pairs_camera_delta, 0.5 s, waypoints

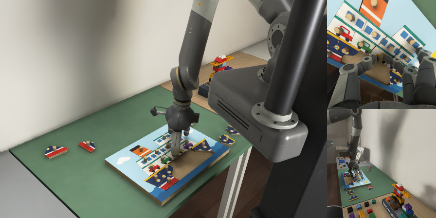R 45 137 1192, -9 85 52, 15 -51 85, 20, tips 0 -25 176, 30 99 175, 0 19 178, -30 101 174. Base. Camera 782, 9 -85 -52

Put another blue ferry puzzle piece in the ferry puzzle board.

position x=-37 y=-28 z=-17 rotation rx=-0.8 ry=+5.9 rz=+3.6 grip=+18 thumb thumb_x=+0 thumb_y=-8 thumb_z=+0 index index_x=+0 index_y=+25 index_z=-17 middle middle_x=+0 middle_y=+11 middle_z=+0 ring ring_x=+0 ring_y=+23 ring_z=-16 | base forward=+0 left=+0 turn_left=+0.0
